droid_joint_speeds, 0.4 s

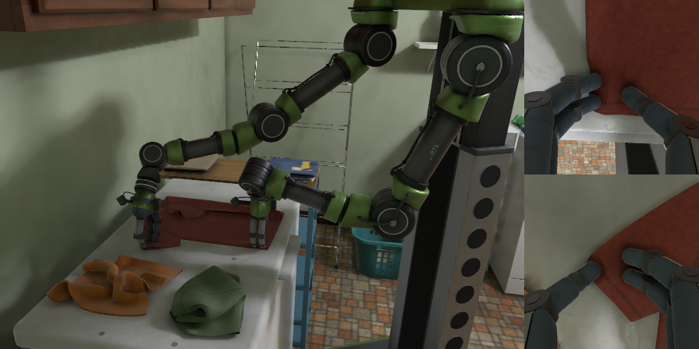R joints -1 49 33 38 -65 108, 759 -144 868, 0 0 -100, -47 -88 0, 21, tips 0 -20 145, 12 19 146, -12 18 147. L joints -30 13 93 41 -101 101, 449 -71 868, 0 -1 -100, -47 -88 0, 20, tips 0 19 145, 12 -18 147, -12 -18 147. Torso joints 649. Base. Camera 752 999 1496, -26 -90 -36, -96 27 2

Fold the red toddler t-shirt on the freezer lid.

[0.02, -0.05, 0.09, -0.01, -0.05, 0.01, 0.93, 0.000, 0.011, -0.001, 0.000, -0.013, -0.001, 0.000, -0.015, -0.001, -0.03, -0.01, 0.02, 0.00, 0.01, 0.03, 0.96, 0.000, -0.014, -0.001, 0.000, 0.015, 0.000, 0.000, 0.013, 0.000, 0.000, 0.000, 0.000, 0.000]
